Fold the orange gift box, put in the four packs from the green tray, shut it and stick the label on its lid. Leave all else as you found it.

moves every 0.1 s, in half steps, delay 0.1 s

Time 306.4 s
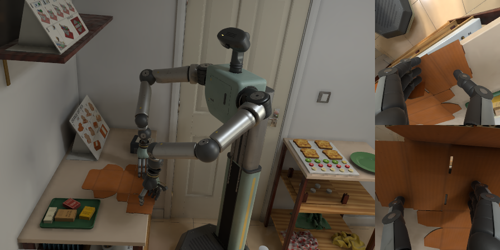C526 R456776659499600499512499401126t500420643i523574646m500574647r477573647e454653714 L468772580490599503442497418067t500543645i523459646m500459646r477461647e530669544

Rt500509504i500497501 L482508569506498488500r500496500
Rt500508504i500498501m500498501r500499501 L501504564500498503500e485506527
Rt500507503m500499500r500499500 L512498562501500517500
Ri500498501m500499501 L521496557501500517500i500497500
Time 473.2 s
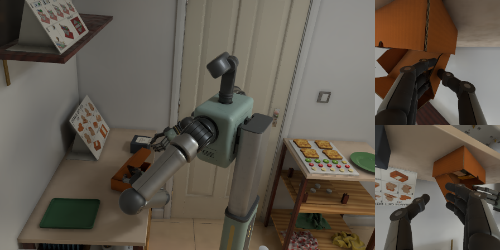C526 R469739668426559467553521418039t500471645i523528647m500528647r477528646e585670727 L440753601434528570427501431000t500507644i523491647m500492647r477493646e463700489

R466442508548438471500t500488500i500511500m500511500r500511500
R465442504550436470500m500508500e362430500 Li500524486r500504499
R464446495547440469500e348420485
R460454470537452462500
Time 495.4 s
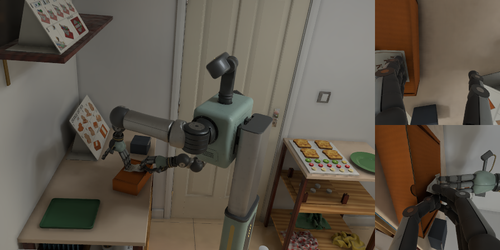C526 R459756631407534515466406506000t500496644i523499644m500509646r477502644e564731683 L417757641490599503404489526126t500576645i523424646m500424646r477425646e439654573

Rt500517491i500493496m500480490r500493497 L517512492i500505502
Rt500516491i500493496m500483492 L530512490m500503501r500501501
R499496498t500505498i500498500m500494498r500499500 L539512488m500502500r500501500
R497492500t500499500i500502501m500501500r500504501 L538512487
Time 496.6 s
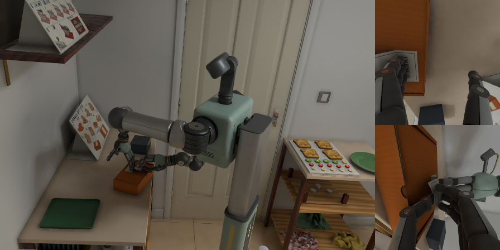C526 R457754631407534515466406506014t500486645i523509646m500518647r477512646e563731683 L424757639489599503404489525126t500576645i523425646m500425646r477425646e438654571

Rt500479499i500512501 L502510496
Rt500481500m500504500 Li500501500r500499500
Rt500483500m500501500r500502500
Rt500485501m500498500 Lm500501500
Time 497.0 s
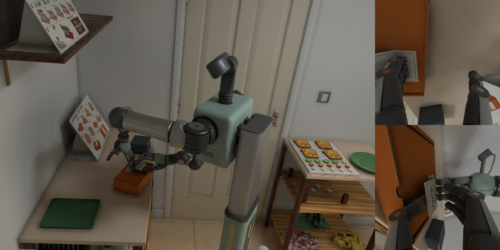C526 R457752631407534515466406506034t500474643i523523647m500527647r477524646e562730683 L424757639489599503404489525126t500576645i523425646m500425646r477425646e438654571

Li500502501r500500501
Rt500487502m500498500
Rt500488502 Lr500501500
Rt500489502m500499500 Li500503501r500501500
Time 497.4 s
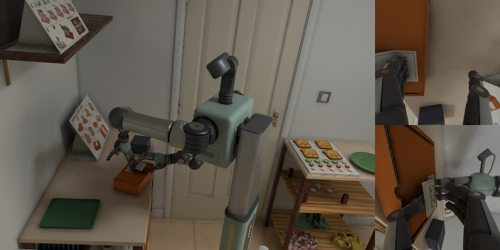C526 R457752631408535514465406506035t500472643i523524647m500525647r477524646e562730683 L424757639489599503404489525126t500576645i523424646m500425646r477425647e438654571

Rt500490502 Lm500501501
R524512495t500491502 Li500503501
R550506490t500492502e548514484 Lm500501501r500501500
R565502486t500493502e577522472 Lm500502501
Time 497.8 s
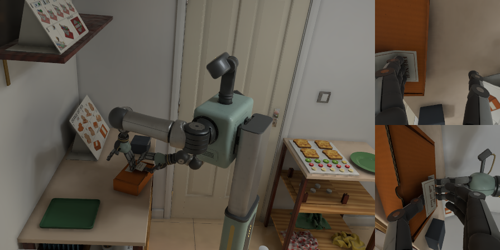C526 R460752631408535514465407506037t500470645i523524647m500524647r477524646e566732682 L424757639490599503404489526126t500576645i523425646m500425646r477425646e438654571

R569498485t500496501e589520465 Li500504502
R552498488t500499501e565512473 Lm500503501r500502501
Rt500505500 Li500504502r500502501
Rt500508499
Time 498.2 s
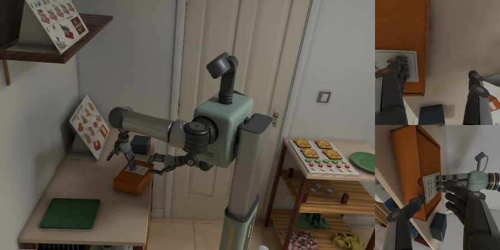C526 R471752628407535514466406506041t500466646i523524647m500524647r477524646e579735677 L424757639489599503404489526126t500576645i523426647m500426647r477426646e438654571

hold
Rt500505499 Lm500502501
Li500504502r500502501
hold
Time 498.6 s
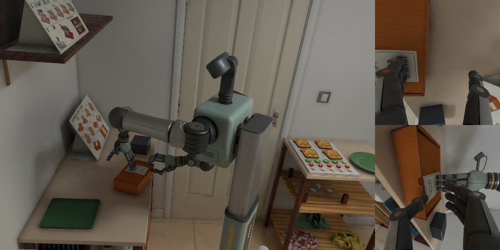C526 R471752628407534515466406506034t500473645i523524647m500524647r477524646e579735677 L424757639490599503404489526126t500576645i523425646m500425646r477425646e438654571

R500500497
R500500497 Lm500503501r500502501
Rt500501500 Li500504501
R502500499 Li500505501r500503501
hold
R506496508t500498500i500503500m500502500r500503500
R521488534t500496500i500504500m500504500r500504500
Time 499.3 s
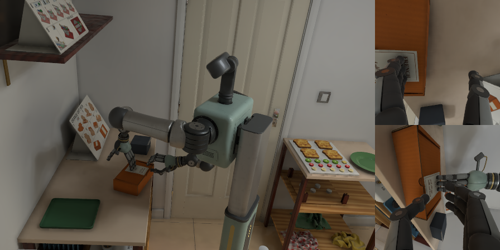C526 R471752628407534514466406506032t500474645i523524647m500524647r477524646e580734677 L424757639490599503404489526126t500576645i523426646m500426646r477426647e438654571

R530482560i500504500 L504510495
R531482574 L514510492
R527482578e531444580 L524512492i500504502
R523482576e527438578 L530514490
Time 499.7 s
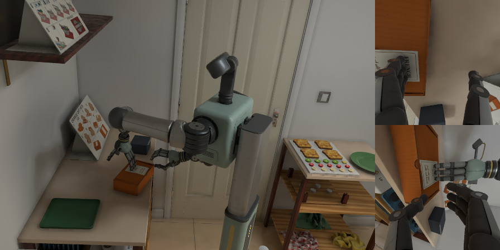C526 R477749641407534515466406506039t500470645i523528647m500528647r477528646e587725692 L425757639489599503404489525126t500576645i523429647m500429648r477429647e438654570

R521482577e530432575 L537516489i500499501m500497500r500499500
R522484579e533426570 L539518488i500497499m500492498r500498499
R519486568 L533518490i500497499m500488497r500498499
R512492539 L521520491m500486496
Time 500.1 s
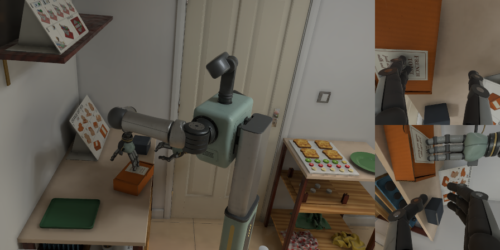C526 R481745658407534515466406506040t500470645i523528647m500528647r477528646e594710707 L431756638490599503404490526124t500576645i523429648m500435650r477428647e438654569

Li500498499m500489496
Lm500493497r500499500
Li500498499
Lm500501500
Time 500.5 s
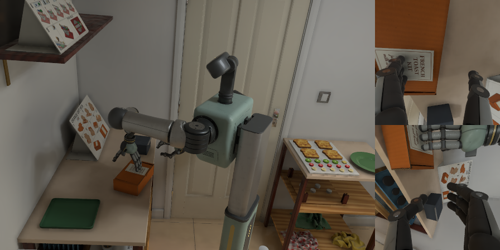C526 R482745662407534515466406506040t500470645i523528647m500528647r477528646e595709708 L433757638490599503404489526126t500576645i523427647m500421645r477426647e438654570

Lm500504501
L513512490m500505502
R500498497 L523512487i500498499
L529512485m500502501
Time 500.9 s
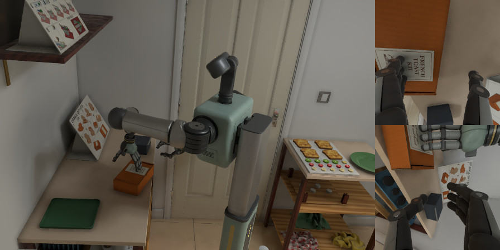C526 R482745661407534515466406506040t500470645i523528647m500528647r477528646e595709708 L434757637489599503404489526126t500576645i523426646m500425646r477426647e438654569

L529512485
L529512485i500499500m500501500
L529512485
L523512487
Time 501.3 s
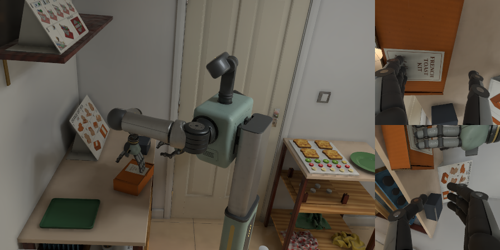C526 R482744661407534515466406506040t500470645i523528647m500528647r477528646e595709708 L439757636489599503404489525126t500576645i523425646m500427647r477426647e437654568

L513512490i500500501r500499500
Li500501501m500498500
hold
hold
L503484490m500497499
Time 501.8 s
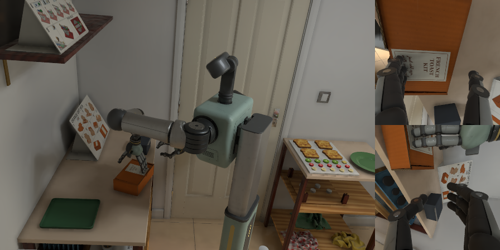C526 R482745661407534515466406506040t500470645i523528647m500528647r477528646e595709708 L441757635490599503404489525126t500576645i523425647m500428647r477425647e437655568

L498456484
L477426470i500501500r500501500e490448460
L458418444501500504500m500501500e490426444
L440428425m500501500e490428424
